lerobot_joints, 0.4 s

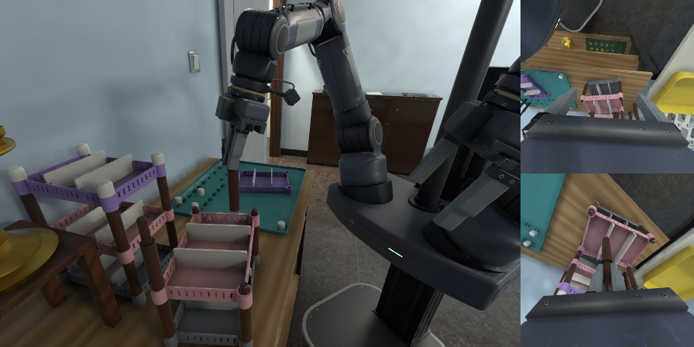R joints -19 25 8 84 -32 68 37, 525 -110 1089, 28 -3 -96, 6 100 -1, 13. L joints -10 -14 6 118 -6 60 -29, 337 157 1104, 29 -29 -91, 71 70 0, 110. Torso joints 499. Base. Camera 683 299 1273, -43 -79 -43, -88 48 0
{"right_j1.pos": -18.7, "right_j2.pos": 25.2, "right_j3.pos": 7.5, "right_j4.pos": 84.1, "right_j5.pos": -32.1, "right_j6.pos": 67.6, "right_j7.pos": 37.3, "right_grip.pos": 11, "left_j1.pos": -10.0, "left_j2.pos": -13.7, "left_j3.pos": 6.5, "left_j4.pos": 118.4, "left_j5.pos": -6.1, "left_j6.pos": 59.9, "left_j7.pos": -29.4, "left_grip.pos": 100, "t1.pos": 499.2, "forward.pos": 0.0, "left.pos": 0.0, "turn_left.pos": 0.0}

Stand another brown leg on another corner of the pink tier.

{"right_j1.pos": -27.8, "right_j2.pos": 41.3, "right_j3.pos": 10.3, "right_j4.pos": 65.5, "right_j5.pos": -34.5, "right_j6.pos": 74.5, "right_j7.pos": 43.6, "right_grip.pos": 0, "left_j1.pos": -10.0, "left_j2.pos": -13.7, "left_j3.pos": 6.4, "left_j4.pos": 118.5, "left_j5.pos": -6.1, "left_j6.pos": 59.8, "left_j7.pos": -29.5, "left_grip.pos": 100, "t1.pos": 499.7, "forward.pos": 0.0, "left.pos": 0.1, "turn_left.pos": 0.0}
